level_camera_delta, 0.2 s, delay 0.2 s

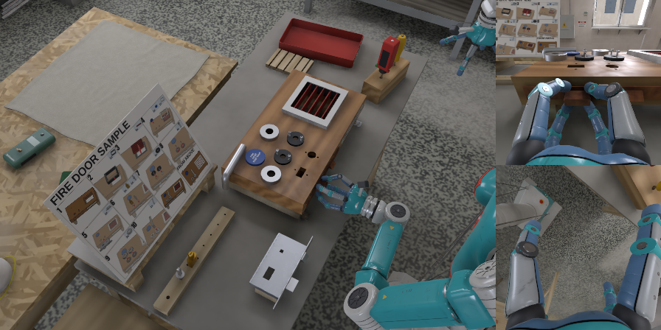R 640 946 1081, 0 100 -2, 66 1 75, 126, tips 0 -73 123, 96 0 108, 0 73 123, -96 0 109. L 204 1143 771, -87 0 49, 35 -71 62, 27, tips 0 21 123, 24 0 124, 0 -20 124, -20 0 124. Base. Camera 1229, -1 80 60, 100 1 0

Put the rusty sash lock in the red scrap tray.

R438510470500520500485t500513501i499500501m500485502r501500501 L537499479500500500485t500472482i461500473m500536472r538500472 B500500500
